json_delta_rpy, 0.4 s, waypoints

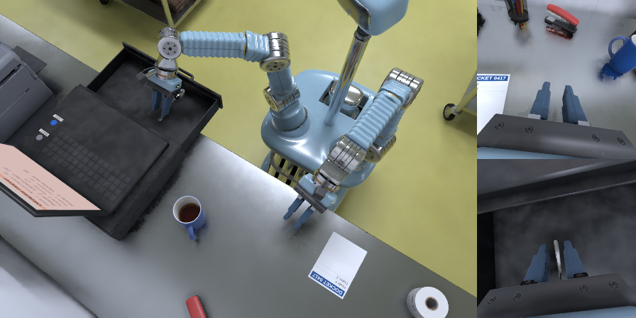R 463 -432 51, 53 1 -85, 1 -100 0, 28. L 553 108 90, 77 -15 -62, -19 -98 0, 25. Camera 804 149 1037, -31 -25 -92, -56 83 -4

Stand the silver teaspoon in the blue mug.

{"right": {"position": {"x": 6.0, "y": 2.4, "z": -16.1}, "rotation": {"roll": -0.4, "pitch": 5.8, "yaw": -0.6}}, "left": {"position": {"x": 0.0, "y": -0.2, "z": 0.0}}}
